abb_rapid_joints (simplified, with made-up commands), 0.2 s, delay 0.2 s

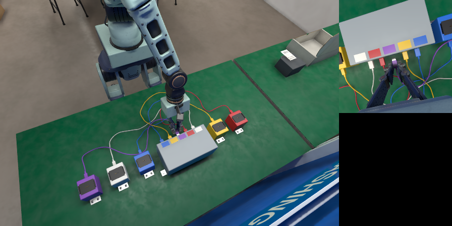R joints 19 39 30 130 94 -19 87, 449 48 62, 23 -1 -97, -1 -100 0, 14. Torso joints 411. Base. Camera 720 -159 764, -43 26 -86, 45 89 5
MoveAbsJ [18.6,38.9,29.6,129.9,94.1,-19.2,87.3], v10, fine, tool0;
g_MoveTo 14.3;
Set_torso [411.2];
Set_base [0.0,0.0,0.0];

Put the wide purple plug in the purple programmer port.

MoveAbsJ [18.5,39.1,29.6,129.4,94.4,-19.3,87.2], v10, fine, tool0;
g_MoveTo 0.0;
Set_base [0.0,0.2,0.0];
